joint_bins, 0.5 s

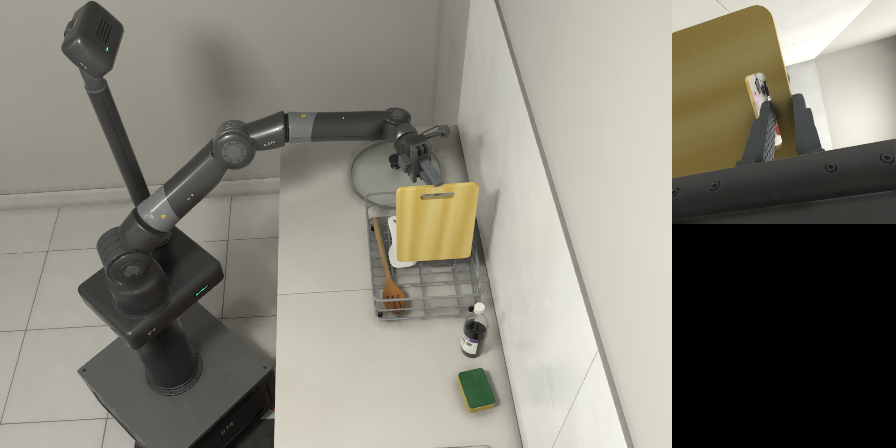R joints -71 51 -30 50 -69 73 7, 637 545 391, 91 -42 0, 0 -1 100, 20. Camera 1271 -373 1630, -46 43 -78, 73 68 -6

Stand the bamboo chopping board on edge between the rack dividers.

119 143 122 144 119 128 154 0
